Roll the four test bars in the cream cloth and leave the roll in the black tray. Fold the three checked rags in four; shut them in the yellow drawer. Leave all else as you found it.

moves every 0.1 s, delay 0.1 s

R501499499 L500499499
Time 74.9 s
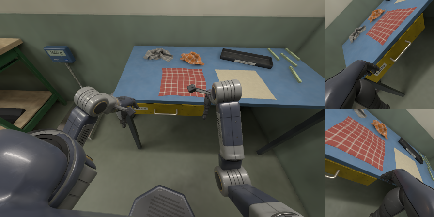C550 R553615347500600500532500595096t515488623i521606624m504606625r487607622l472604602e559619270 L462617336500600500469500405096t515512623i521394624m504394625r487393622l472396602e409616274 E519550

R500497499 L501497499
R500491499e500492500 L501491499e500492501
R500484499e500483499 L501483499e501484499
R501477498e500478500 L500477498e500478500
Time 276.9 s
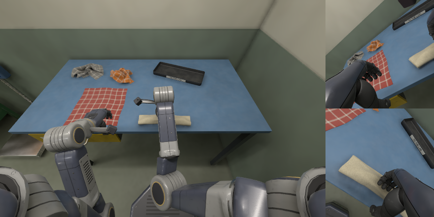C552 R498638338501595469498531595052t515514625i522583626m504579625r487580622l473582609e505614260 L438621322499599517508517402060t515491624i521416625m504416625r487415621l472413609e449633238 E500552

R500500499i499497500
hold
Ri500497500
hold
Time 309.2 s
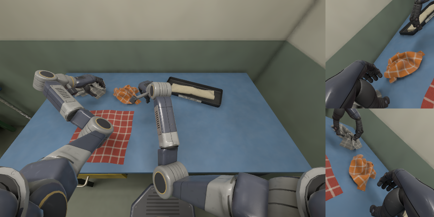C552 R476624368488597521453475585050t515514624i521579625m504580625r488581622l472582609e507613266 L409623379514597521446526420050t515485625i521421626m504421625r488420622l472418609e440604302 E500552

L511502510501504504500t500495500i500503500m500501500
L519503519503508508500t500498500m500503500r500503500l500502500
L522504522503510510500t500493499i500503500
L521504520503510511500t500499500m500503500r500502500l500503500
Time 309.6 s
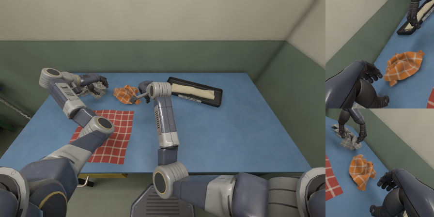C552 R476624368488597521453476585050t515514624i521579625m504580625r488581622l472582609e507613266 L413624383510597522439524424046t515483625i521423625m504422625r488422622l472419609e441603303 E500552

L518505518504510511500t500496500i500503500m500501500
L515506515504510510500t500501500i500501500r500502500l500503500
L511507512504509510500t500496500i500503500m500501500
L508507510503509510500t500501500i500501500m500499500r500502500
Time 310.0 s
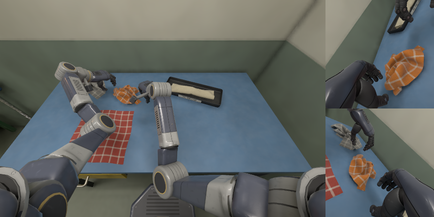C552 R475624368488597521453475585050t515514624i521579625m504580625r488581622l472582609e507613266 L420627392498596526425516436040t515479624i521426625m504424625r488424622l472422609e442601305 E500552

L506508507502507507500m500502500r500501500
L503509506502504504500r500501500
L502511504502503502500
L502511503502503502500t500499500m500499500l500501500
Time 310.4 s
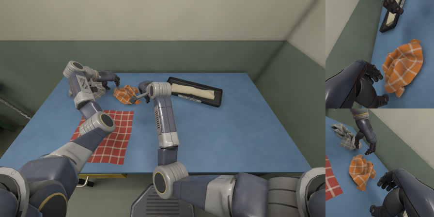C552 R475624368488597521453475585050t515514624i521579625m504580625r488581622l472582609e507613266 L422631396490595530417509445039t515480624i521427625m504426625r488425622l472423609e441600305 E500552

L502510502501503503500m500501500
L502509502501502503500m500501500
L501507501501501501500
L501507499
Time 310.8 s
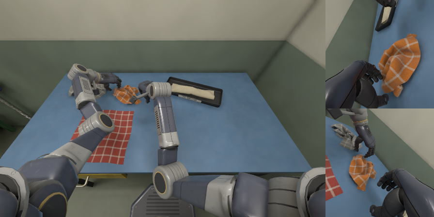C552 R475624368488597521453475585050t515514624i521579625m504580625r488581622l472582609e507613266 L422636398488594532415507448038t515479624i521427625m504426625r488426622l472424609e441600305 E500552

L501505499
L501504499
L501502499
hold
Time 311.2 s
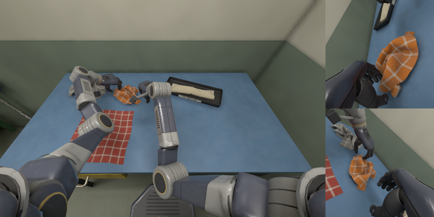C552 R475624368488597521453475585050t515514624i521579625m504580625r488581622l472582609e507613266 L422639398488594533415507449038t515479624i521427625m504427625r488426622l472424609e440600305 E500552

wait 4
L502498498
hold
hold
hold
